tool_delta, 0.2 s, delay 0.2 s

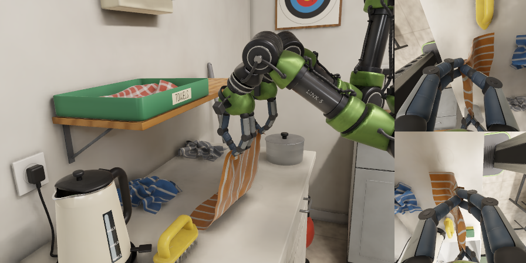R 176 247 913, 0 100 0, 89 0 -45, 0, tips 0 -7 144, 12 3 146, -12 3 146. L 83 246 730, 0 100 0, -74 0 67, 0, tips 0 8 144, 12 -2 146, -12 -2 146. Base. Camera 482, -1 26 96, 100 5 0

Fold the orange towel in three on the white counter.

R508496500500500500500t500528483i500478488m500479488 L495506500500500500500t500473483i500520489m500521487 B497503500
